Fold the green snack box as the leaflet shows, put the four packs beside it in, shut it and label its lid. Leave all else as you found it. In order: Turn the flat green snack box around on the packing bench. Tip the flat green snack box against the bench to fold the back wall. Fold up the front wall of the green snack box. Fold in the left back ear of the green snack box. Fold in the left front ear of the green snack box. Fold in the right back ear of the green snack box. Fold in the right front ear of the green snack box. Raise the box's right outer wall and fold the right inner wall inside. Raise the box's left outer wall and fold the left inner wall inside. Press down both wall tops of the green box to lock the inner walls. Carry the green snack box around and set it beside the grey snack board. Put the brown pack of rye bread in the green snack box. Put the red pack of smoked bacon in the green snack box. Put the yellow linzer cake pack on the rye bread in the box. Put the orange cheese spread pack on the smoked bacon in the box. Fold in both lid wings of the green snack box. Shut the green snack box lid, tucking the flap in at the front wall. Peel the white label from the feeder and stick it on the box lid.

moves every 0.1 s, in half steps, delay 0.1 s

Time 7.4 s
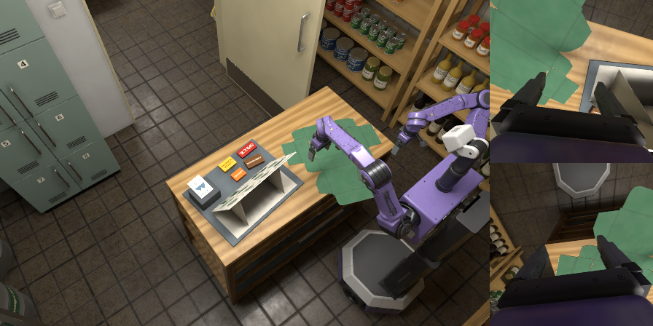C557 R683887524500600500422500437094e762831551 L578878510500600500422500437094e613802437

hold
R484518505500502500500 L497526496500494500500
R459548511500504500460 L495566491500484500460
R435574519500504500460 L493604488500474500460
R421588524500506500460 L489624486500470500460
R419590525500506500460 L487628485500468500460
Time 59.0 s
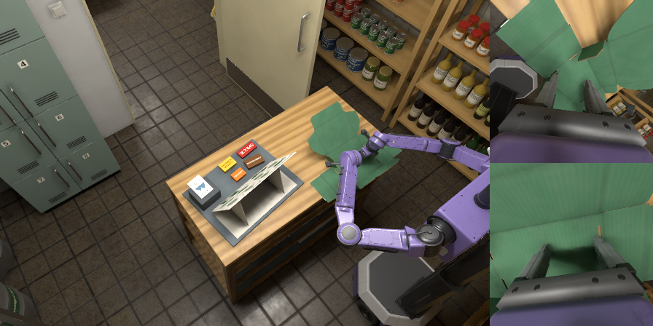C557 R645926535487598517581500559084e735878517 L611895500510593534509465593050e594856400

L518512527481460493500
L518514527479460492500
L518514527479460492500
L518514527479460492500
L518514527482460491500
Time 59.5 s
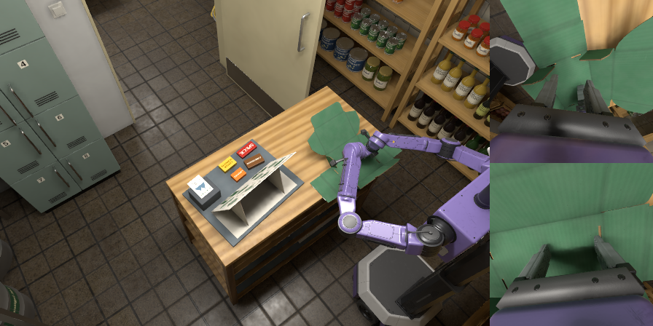C557 R645926535487598517581500559084e735878517 L615898505506597523480479596050e597855412

L518514527482460491500
L516518526481460493500
L518532527479460492500
L516550526481462493500
L513582524484468492500
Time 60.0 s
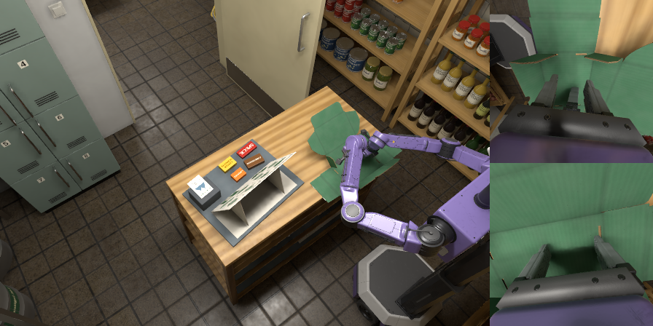C557 R645926535487598517581500559084e735878517 L619902511507599511452494588050e602856423

L506606519489476495500
L502612514493484496500
L500600509
L500574504498496499500
R500514500 L499552502
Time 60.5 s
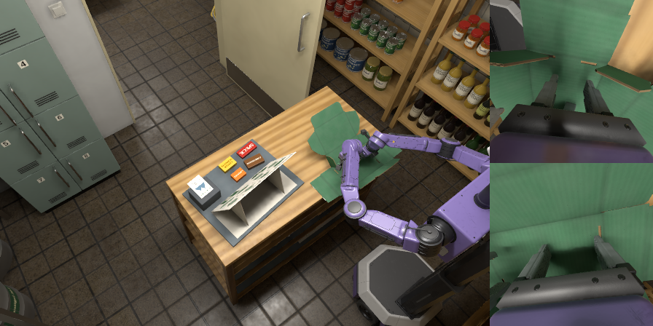C557 R645926535487598517581500559084e735878517 L620921513509599506442500582050e606863427

R500494500 L499536502
R504468502 L498528504
R514438516499498502500 L499518502
R529420537497500505460
R540442564493502514460
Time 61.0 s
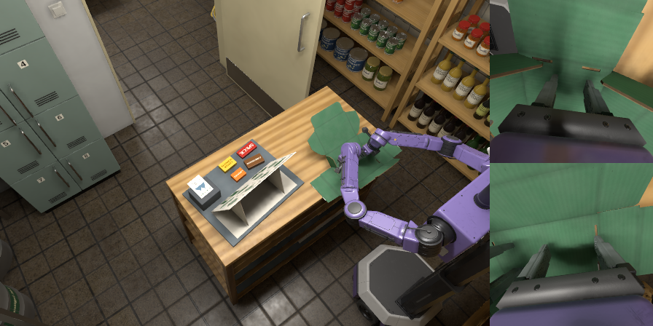C557 R647918537486598517580501559070e738875520 L620926513509599506442500581050e607866427

R545472589491502522460
R549498604490502529460
R550510612489502530471e581518513
R550514612489504532500e580504515
R547516612489504532500e573488518
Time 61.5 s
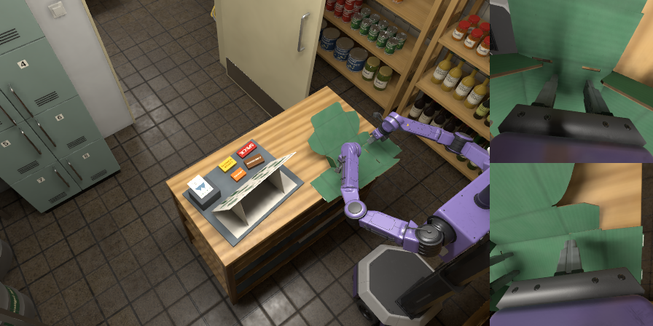C557 R657915555470595511580518558000e750876523 L620926513508599506442500581050e607866427

R543518612489504532500e561480517
R535524611489504532500e542478514
R505542598491504527500
R475558582495504520500
R465552549
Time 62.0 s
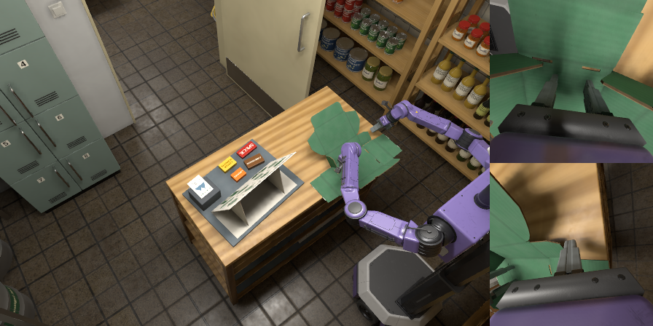C557 R664920577450587505575540553000e761873526 L620926513508600506442500581050e607866427

hold
hold
hold
hold
hold
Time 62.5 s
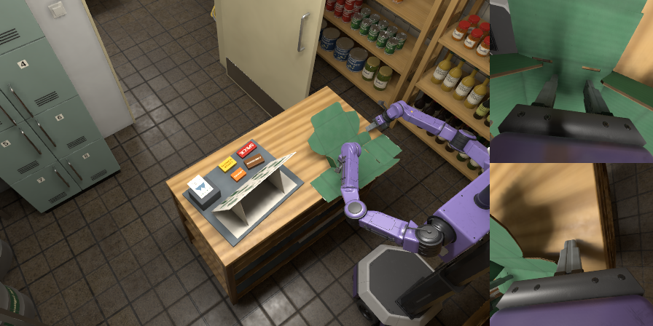C557 R660925581448585505574542553000e753874525 L620926513508599506442500581050e607866427

hold
R496504503
R496506504
hold
hold
hold
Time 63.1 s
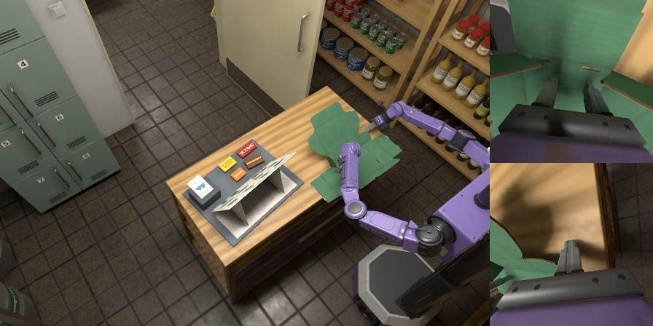C557 R660925581448585505574542553000e753874525 L620926513508599506442500581050e607866427

R477500484488496501500
R461494465479492501500
R470474452480492504500
R497452452488496505500
R513440446496502509500e573502514
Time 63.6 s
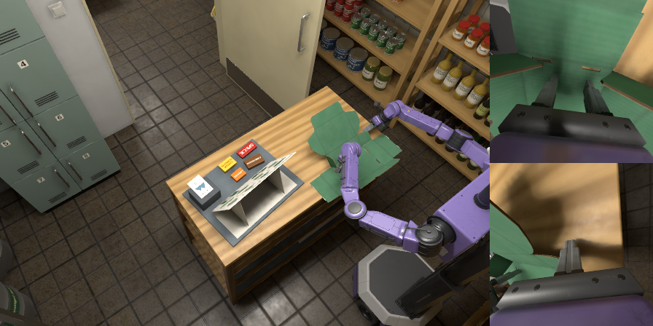C557 R656923576447585496572547551000e749873525 L620926513508599506441500581050e607866427

R505440436499504511500e576502508
R487448431500506513500e561504503
R471458428502506514500e538510499
R455472429500504513500e512516495
R442488431500504509500
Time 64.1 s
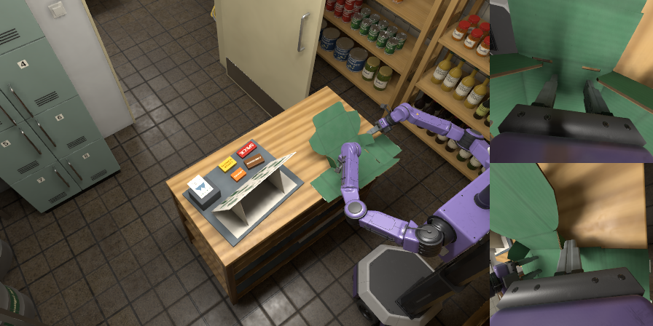C557 R654911561439579499569554549000e763874526 L620926513508599506441500581050e607866427

R432506440499502506500
R425522449
R422538464
R425544476
R447536490
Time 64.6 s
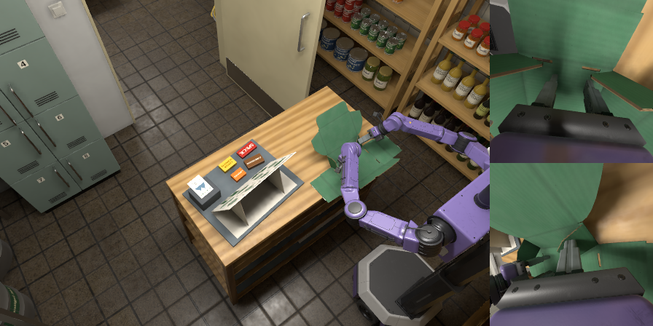C557 R639914551437577499567556548000e753877523 L620926513508599506441500581050e607866427

R477518497
R528486511
R570462526
R598458550499500497500
R606472566
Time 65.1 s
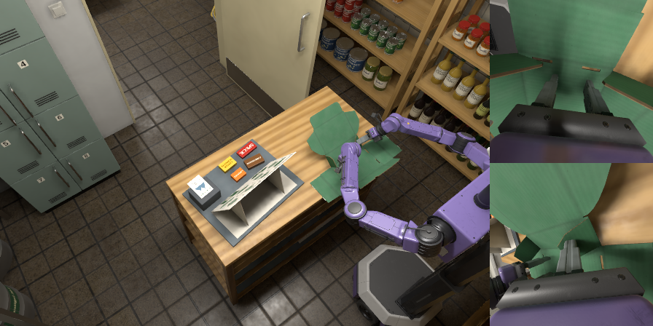C557 R645912553437577499568556548000e758876525 L620926513508599506441500581050e607866427

R609490540500502504500
R613504502502506514500e639492493
R618512464503510521500e666486479
R621512448502512523500e672464469
R620514441501514525500e666452457
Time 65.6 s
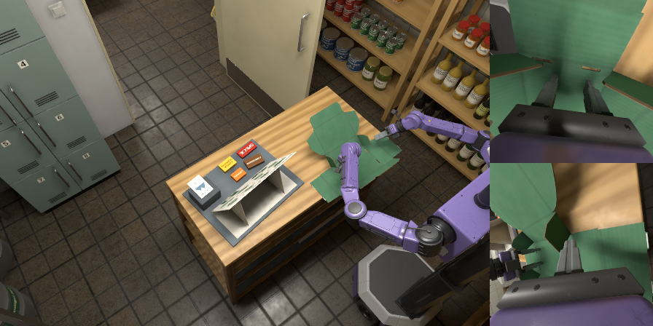C557 R666911555431572503565560547000e779874524 L620926513508599506441500581050e607866427

R620516437500512522500e654430451
R613524429501510521500
R606530421499508515500
R595540411
R583548405
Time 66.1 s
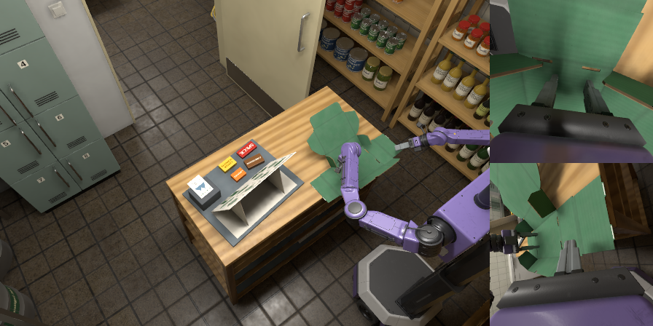C557 R693916538421561511559569542000e813858512 L620926513508599506441500581050e607866427

R545546404
R503538412
R459514447497494496500
R434488485494490490500
R427464517491484482500
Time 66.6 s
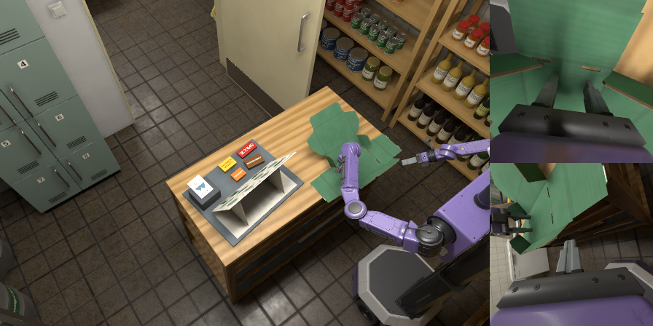C557 R694921523422562508559569542000e814858510 L620926513508599506441500581050e607866427

R428452529486478475500
R427450526484472470500e413542551
R420452517480470468500
R416464503478470467500
R414474489480472468500
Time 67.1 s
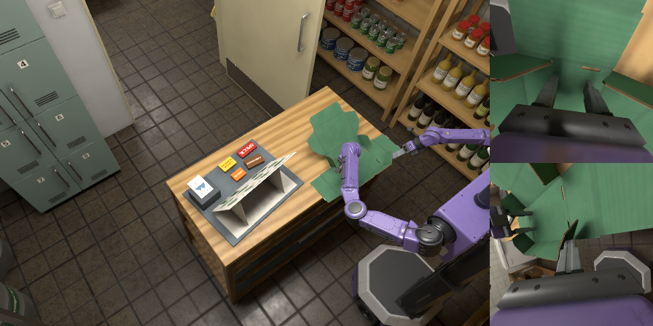C557 R680913528435575490564562545000e801865519 L620926513508600506441500581050e607866427

R419492469485478472500
R426506450490486479500
R442522431495492488500
R459532424
R477528442
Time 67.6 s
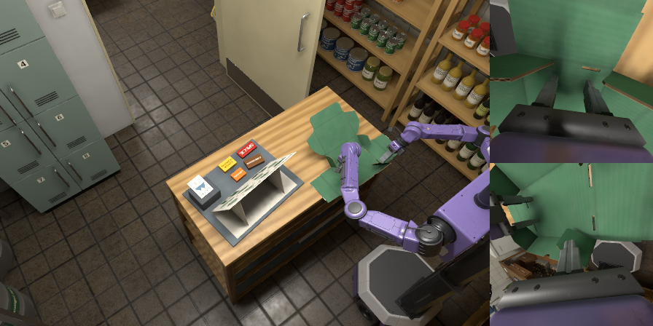C557 R665912519450583475567556549000e777869527 L620926513508599506441500581050e607866427

R490516475
R504492524
R514474563
R534470579501502503500e538482501
R551478577502504505500
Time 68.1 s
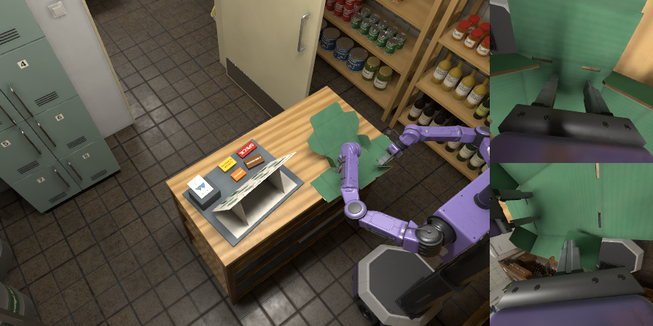C557 R665911521449583475567556549000e776869527 L620926513508599506441500581050e607866427

R563494558507510512500
R565502541513516520500
R569516527522520520500
R575526524530522517500
R579532525536522513500
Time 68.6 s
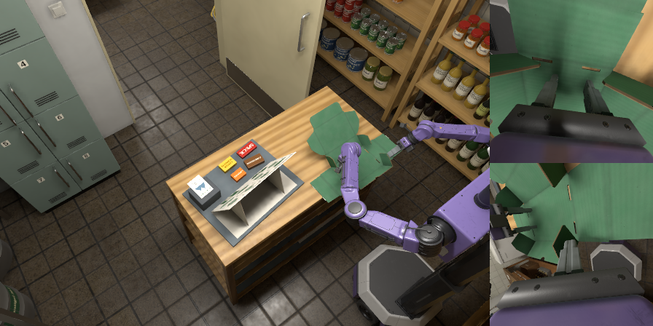C557 R678911529439579487566558547000e792867523 L620926513508599506441500581050e607866427

R579536525539522512500
R577540525539522510500
R570546521539522510500
R550562516539522512500
R530580511539522512500
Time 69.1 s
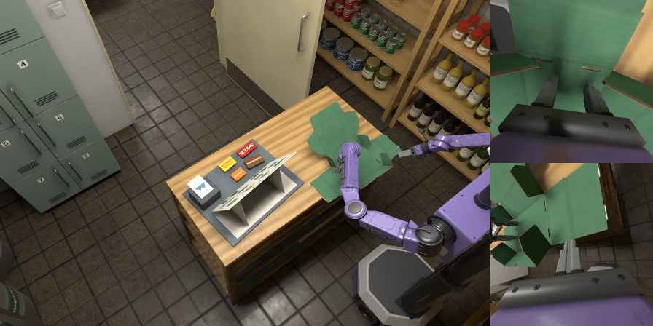C557 R696921534433571523570549552000e812858513 L620926513508599506441500581050e607866427

R512594508539522512500e497566479
R502596505537522511500e487588476
R498570504527516509500e489574477
R498538504
hold
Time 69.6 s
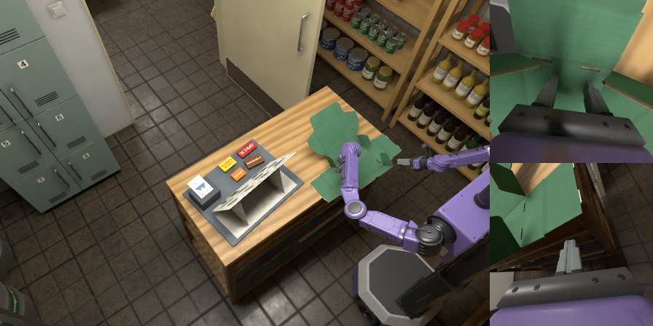C557 R697936534433559545573543553000e811870509 L620926513508599506441500581050e607866427

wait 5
R498500504
hold
hold
hold
R476500535
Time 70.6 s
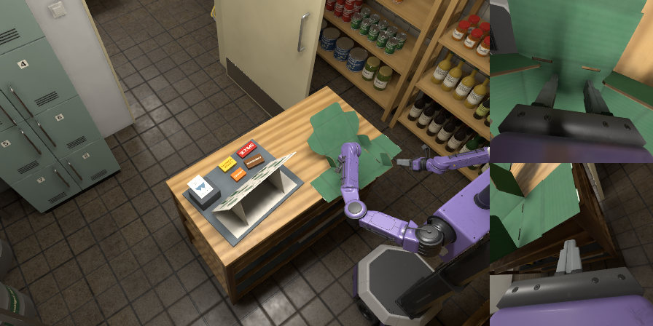C557 R697937535433558547574542553000e811871508 L620926513508599506441500581050e607866427

R456496563498498499500
R457470566495496497500
R477440542491494496500
R491420518484492492500
R493416505476488490500
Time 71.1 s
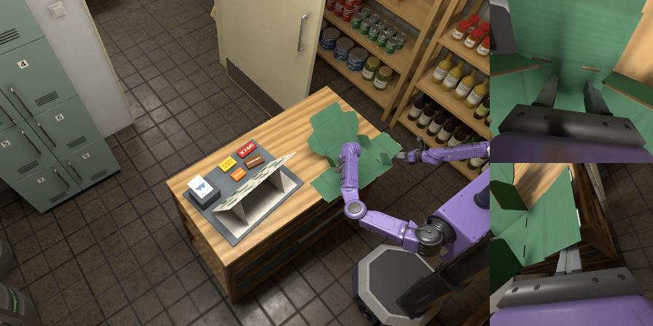C557 R692931544433561543573543553000e807871512 L620926513508599506441500581050e607866427

R479418497469486491500
R470420489468484493500
R456424481469484496500
R446428473472484497500e466498523
R437436469474486498500e454510526
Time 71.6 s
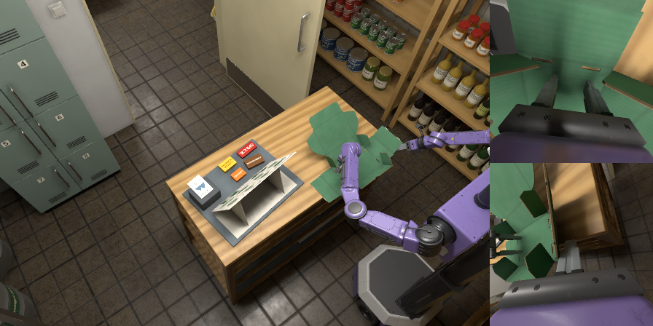C557 R687914542433571523570550551000e806861517 L620926514508599506441500581050e607866427

R431446464475486497500e441518529
R426460461478488494500
R421476457482488491500
R419494451487490489500
R426504457492492489500
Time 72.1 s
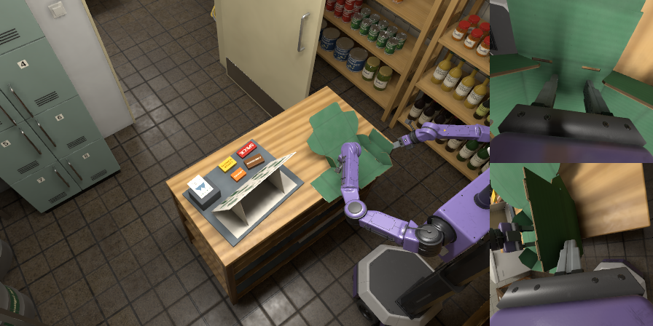C557 R673905534435575505568555549000e794864523 L620926514508599506441500581050e607866427

R461498490495496497500
R499486529495500506500
R532482558495504515500
R549490569496506518520
R552502570497508521500
